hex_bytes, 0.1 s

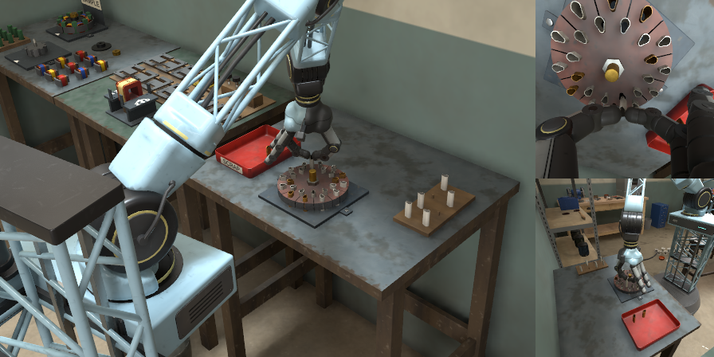R 49 911 1491, 1 99 15, -95 -4 30, 4, tips 0 -17 158, 30 102 174, 0 10 160, -30 106 171. Camera 1814, -4 54 84, 100 7 0

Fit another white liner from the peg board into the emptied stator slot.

7FA7F980C800800800FFF800800800800800800800800800800800800
